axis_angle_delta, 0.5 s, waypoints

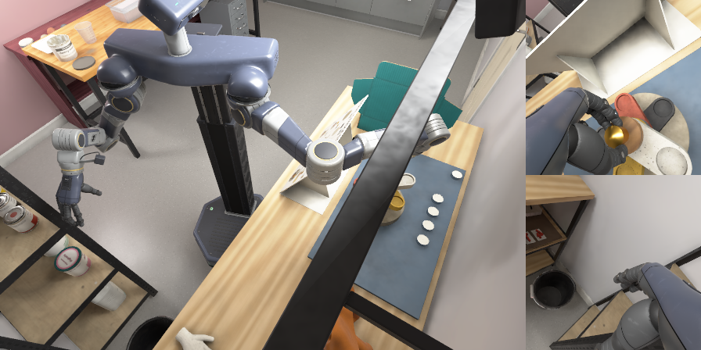R 405 -281 201, 0 0 -100, 100 0 0, 96, tips 15 -12 123, 21 106 124, 4 106 125, -13 107 122, -28 104 102. L 87 674 211, 8 28 -96, 27 92 30, 23, tips 15 -28 124, 24 -66 126, 6 -66 125, -10 -40 63, -21 -40 56. Base. Camera 745 439 1021, -57 -18 -80, -22 97 -6

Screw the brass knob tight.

right position: 0.0 -0.1 0.0; rotation: 0.99 0.09 -0.07 0.1
left position: 0.0 0.0 0.2; rotation: 0.00 0.00 -1.00 63.0; gripper: 0.9; thumb: 0.0 -1.0 -0.2; index: -0.1 0.6 -0.1; middle: 0.0 0.5 -0.2; ring: 0.0 -0.1 -0.6; little: 0.0 -0.1 -0.4
base: 0.1 0.0 0.0
